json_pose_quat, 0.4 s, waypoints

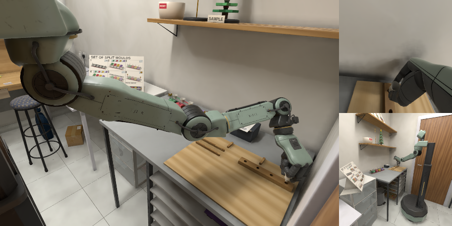R 639 -487 66, -2 -3 -100, -51 -86 4, 8, tips 20 35 148, 21 71 150, 8 52 82, -13 48 73. Base. Camera -47 -487 594, 65 59 -48, 69 -72 3
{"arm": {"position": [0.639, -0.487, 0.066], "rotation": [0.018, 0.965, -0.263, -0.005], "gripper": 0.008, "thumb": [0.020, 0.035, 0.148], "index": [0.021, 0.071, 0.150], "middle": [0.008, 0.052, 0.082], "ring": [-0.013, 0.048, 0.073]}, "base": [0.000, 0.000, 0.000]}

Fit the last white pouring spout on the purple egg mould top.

{"arm": {"position": [0.648, -0.462, 0.090], "rotation": [0.018, 0.971, -0.239, -0.004], "gripper": 0.000, "thumb": [0.020, 0.042, 0.147], "index": [0.023, 0.064, 0.148], "middle": [0.008, 0.054, 0.076], "ring": [-0.014, 0.050, 0.068]}}
